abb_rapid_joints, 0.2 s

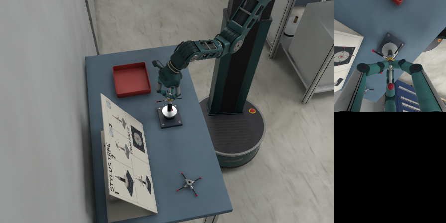R joints 53 32 85 -17 -81 -156, 369 -437 171, 0 1 -100, -17 98 1, 10, tips 0 -13 151, 11 7 151, -11 7 151. Torso joints 811. Base. Camera 1252 -513 1254, -59 4 -81, 6 100 1
MoveAbsJ [53.0,32.2,84.6,-17.1,-80.9,-155.7], vmax, fine, tool0;
g_MoveTo 9.7;
Set_thumb [0.0,-13.0,151.3];
Set_index [11.5,6.6,151.4];
Set_middle [-11.4,6.6,151.1];
Set_torso [811.2];
Set_base [0.0,0.0,0.0];

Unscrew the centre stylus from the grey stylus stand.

MoveAbsJ [54.5,31.2,86.7,-9.0,-78.9,-168.0], vmax, fine, tool0;
g_MoveTo 0.0;
Set_thumb [0.0,-14.0,151.3];
Set_index [10.4,6.6,151.4];
Set_middle [-10.4,6.6,151.1];
